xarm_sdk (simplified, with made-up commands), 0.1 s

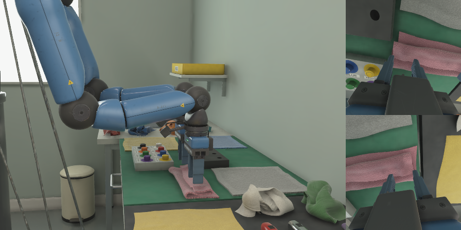R 489 -139 854, 0 0 -100, 0 -100 0, 44. L 497 45 854, 0 0 -100, 0 -100 0, 44. Base. Camera 246 -1070 1181, 18 97 -15, 98 -18 1
right.set_servo_cartesian([489.4, -139.4, 853.6, -179.9, -0.2, 0.2])
right.set_gripper_position(400)
left.set_servo_cartesian([496.7, 45.1, 854.4, 180.0, -0.1, 0.2])
left.set_gripper_position(399)
base.move(0.0, 0.0, 0.0)

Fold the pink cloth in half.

right.set_servo_cartesian([488.9, -138.7, 834.3, -179.9, 0.1, 0.2])
left.set_servo_cartesian([496.2, 44.4, 836.1, 179.9, -0.3, 0.2])
base.move(0.0, 0.1, 0.0)
